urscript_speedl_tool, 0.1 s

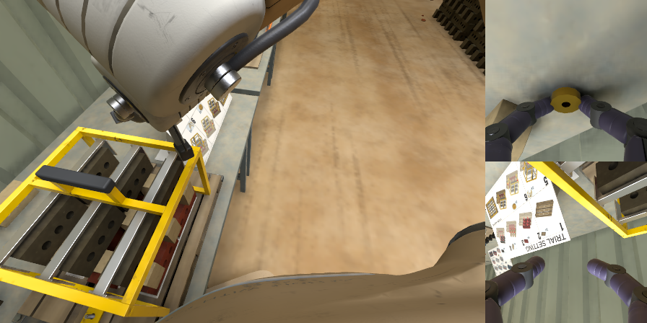R -159 235 296, -43 64 64, -83 0 -55, 42, tips 0 -30 146, 0 29 146. L -753 594 173, -22 91 36, -85 0 -53, 22, tips 0 20 145, 0 -19 146. Base. Camera 610, 0 80 60, 100 0 0

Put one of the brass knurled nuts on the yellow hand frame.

speedl(in_tool([0.000, 0.000, 0.000, 0.00, 0.00, 0.00]), a=5) # right
rq_move(171) # right
set_thumb([0.000, 0.000, 0.000]) # right
set_index([0.000, 0.000, 0.000]) # right
speedl(in_tool([0.000, 0.000, 0.000, 0.00, 0.00, 0.00]), a=5) # left
rq_move(243) # left
set_thumb([0.000, -0.014, -0.015]) # left
set_index([0.000, 0.016, -0.016]) # left
set_base([0.000, 0.000, 0.00])
